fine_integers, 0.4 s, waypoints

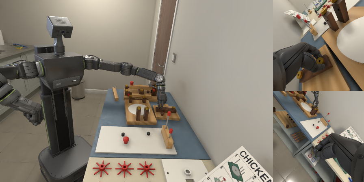R 543 -328 1074, 0 0 -100, 50 87 0, 0, tips 12 36 103, 20 42 105, 5 43 105, -9 35 51, -18 34 46. L 654 427 923, 1 2 -100, -77 64 0, 22, tips 13 -21 105, 20 -55 105, 5 -56 105, -9 -36 47, -18 -36 43. Base. Camera 1148 -458 1469, -58 71 -41, 74 66 10
54331,-32771,107380,8112,30345,8,0,1234,3620,10310,2003,4155,10518,464,4254,10456,-860,3484,5103,-1836,3398,4604,65360,42706,92261,-13333,28243,185,2188,1345,-2095,10469,2018,-5489,10493,527,-5599,10509,-877,-3638,4713,-1832,-3556,4297,0,0,0

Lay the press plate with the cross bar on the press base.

54324,-32757,107389,8112,30346,12,0,1324,3883,10267,1929,3938,10436,494,4105,10435,-868,3480,5113,-1805,3406,4594,66558,43814,94398,-12118,26898,1194,5136,1241,-486,10471,2021,-7264,10495,529,-7316,10515,-874,-3460,5086,-1784,-3379,4618,17,-17,-2
